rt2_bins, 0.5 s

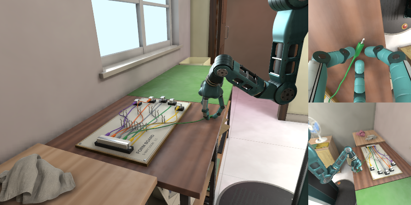R 299 101 18, 0 -1 -100, -82 57 0, 21, tips 0 -19 153, 17 10 153, -16 9 153. Base. Camera 11 852 400, 58 -73 -37, -80 -60 -7

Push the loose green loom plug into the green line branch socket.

0 128 127 124 128 128 128 242 128 127 128 122 125 128 133 125 128 128 128 128
